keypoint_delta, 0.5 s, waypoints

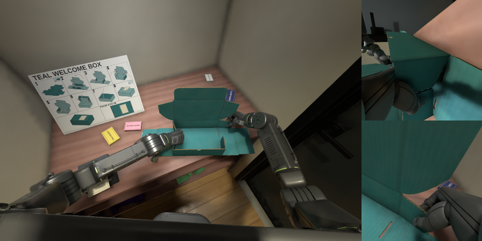R 238 641 437, -40 92 0, -5 -2 100, 1, tips 12 31 105, 18 45 106, 3 44 105, -10 42 103, -23 44 92. L -24 657 373, -8 69 71, -99 -11 -1, 0, tips 4 -36 101, 17 -48 105, 3 -45 103, -10 -42 101, -23 -46 92. Base. Head 3 54. Camera 1504, 0 81 58, 100 0 0

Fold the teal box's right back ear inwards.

R489499483507503500520507499t501513495i498492496m500497498r501496498l500497500 L500503502499501499499502499t512467479i499523488m501510494r501505497l500499500 B500500500
